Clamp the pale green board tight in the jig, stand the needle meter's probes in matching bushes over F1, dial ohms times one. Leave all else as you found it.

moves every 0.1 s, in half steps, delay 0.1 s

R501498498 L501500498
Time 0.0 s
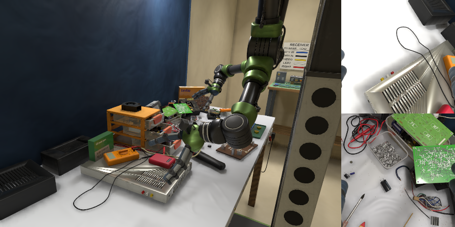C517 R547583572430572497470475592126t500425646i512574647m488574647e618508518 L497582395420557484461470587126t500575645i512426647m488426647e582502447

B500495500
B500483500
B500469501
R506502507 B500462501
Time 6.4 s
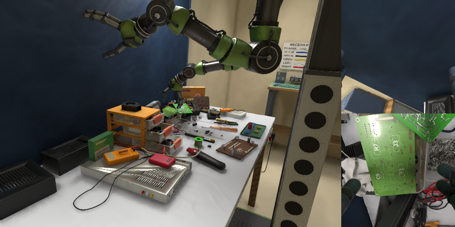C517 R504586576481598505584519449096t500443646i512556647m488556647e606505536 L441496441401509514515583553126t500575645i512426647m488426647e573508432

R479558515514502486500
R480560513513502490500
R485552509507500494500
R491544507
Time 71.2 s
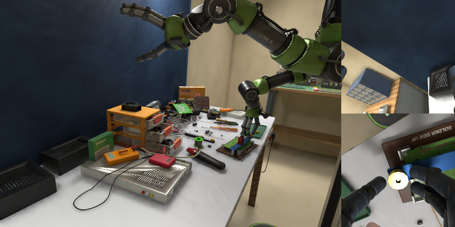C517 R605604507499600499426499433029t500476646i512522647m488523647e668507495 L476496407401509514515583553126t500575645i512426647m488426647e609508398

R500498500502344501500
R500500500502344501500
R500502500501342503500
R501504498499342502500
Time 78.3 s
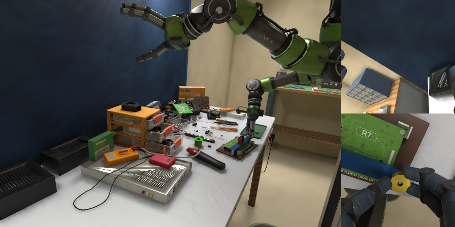C517 R605605506500600499527501596014t500484644i512515645m488516646e675506488 L476496407401509514515583553126t500575645i512426647m488426647e609508398

R502498501500528500500
R502500501500530500500
hold
R503498499499514502500
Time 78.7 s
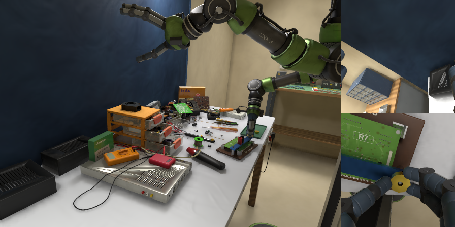C517 R605605506500600499538500593014t500484644i512514645m488516646e677506487 L476496407401509514515583553126t500575645i512426647m488426647e609508398

hold
hold
R503500499500502500500
hold
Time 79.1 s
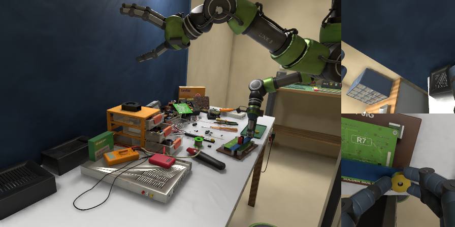C517 R605605506500600499543501590014t500484644i512514645m488516646e678506486 L476496408401509514515583553126t500575645i512426647m488426647e609508398

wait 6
Rt500510496i500493497m500491497
Rt500499500i500499500m500499500
Rt500498500i500501500m500501500
Rt500497500i500503500m500502500
Rt500497500i500504500m500503500
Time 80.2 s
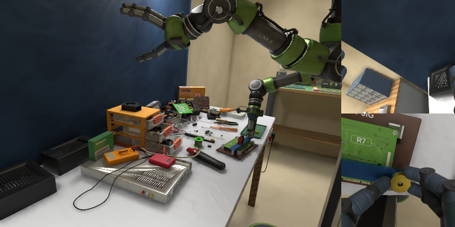C517 R605605506500600499543501590018t500482645i512516646m488518646e677506486 L476496408401509514515583553126t500575645i512426647m488426647e609508398

R505500498t500495500i500507500m500505500
Rt500495501i500507501m500505500
Ri500507501
Rt500497501i500503501
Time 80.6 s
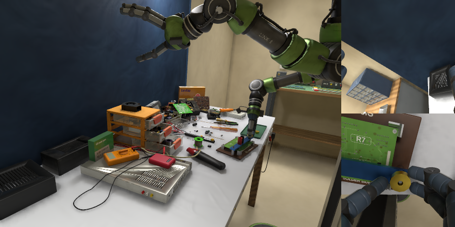C517 R605605506500600499543501590027t500478645i512522646m488522646e678506486 L476496408401509514515583553126t500575645i512426647m488426647e609508398

Rt500497500
R500486500502500505500t500497500i500499500
R502462501505500515500t500497501
R510444508505486524500t500498500i500501500m500501500
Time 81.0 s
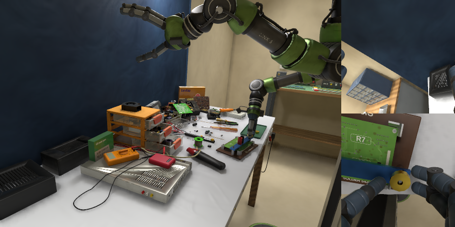C517 R605605506500600499543501590032t500475645i512525647m488524646e678506486 L476496408401509514515583553126t500575645i512426647m488426647e609508398

R523438524509460525500t500499500i500501500
R534448544510428517500
R544462561513402505500
R549476572513384494500
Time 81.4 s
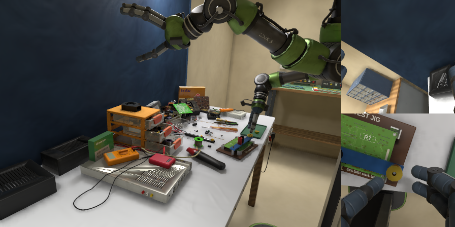C517 R608596510486599502522501598034t500473645i512525647m488525647e682504480 L477496407401509514515583553126t500575645i512426647m488426647e609508398

R553488577513376488500
R553494582512372486500
R556498581510370485500
R556500581509370484500
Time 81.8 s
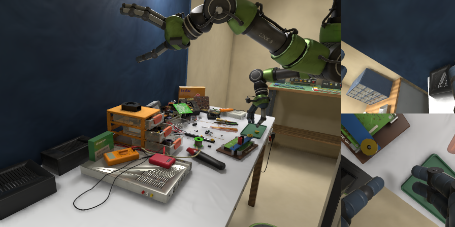C517 R615594521488599502465494593034t500473645i512525647m488525647e676506483 L476496408401509514515583553126t500575645i512426647m488426647e609508398

R556508579509370484500
R555524578506374485500
R552548575505378487500
R545558564503394488500
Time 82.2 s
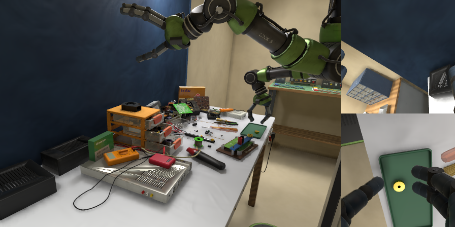C517 R624596535494600500409495542034t500473645i512525647m488525647e669507488 L476496408401509514515583553126t500575645i512426647m488426647e609508398

R536558549502416490500
R525544534503442493500
hold
hold
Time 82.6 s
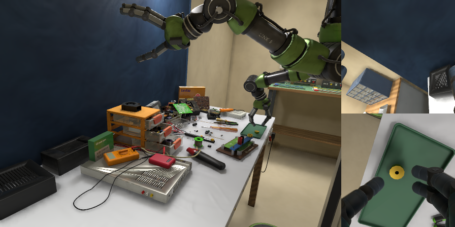C517 R629603542499600499400499501034t500473645i512525647m488525647e667507490 L476496408401509514515583553126t500575645i512426647m488426647e609508398

R503504503503494499500
R502500501
hold
R500502500500500500500
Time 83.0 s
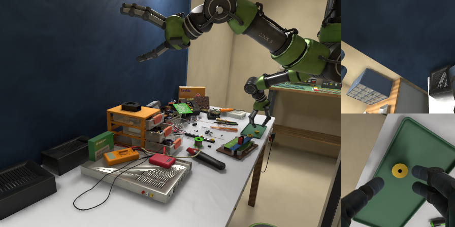C517 R630605543500600500400500494034t500473645i512525647m488525647e667507490 L476496408401509514515583553126t500575645i512426647m488426647e609508398

R500516500
R499530502
R499540502
R499542502
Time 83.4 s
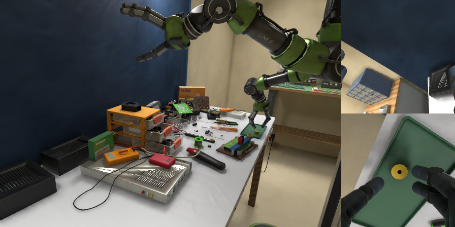C517 R630607543500600500400500494034t500473645i512525647m488525647e666507491 L476496408401509514515583553126t500575645i512426647m488426647e609508398

R500540500
R501534498
hold
R503512499
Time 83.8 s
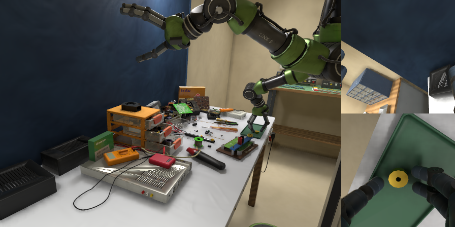C517 R629613544500600500400500494034t500473645i512525647m488525647e663508494 L476496408401509514515583553126t500575645i512426647m488426647e609508398

hold
R503502499t500504500i500496500m500496500
Rt500510500i500495500m500490500
Rm500495500
